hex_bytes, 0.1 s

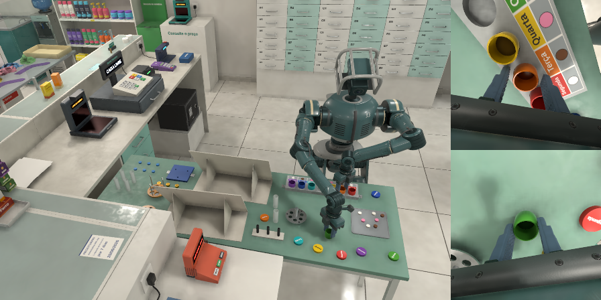R 412 1303 1079, 0 100 0, 44 0 -90, 37. L 542 1299 1357, 0 100 0, 86 0 51, 51. Base. Camera 1335, -3 60 80, 100 6 0

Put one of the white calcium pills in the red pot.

800800800800800800B7D7728157827F98027E5B1F800800800
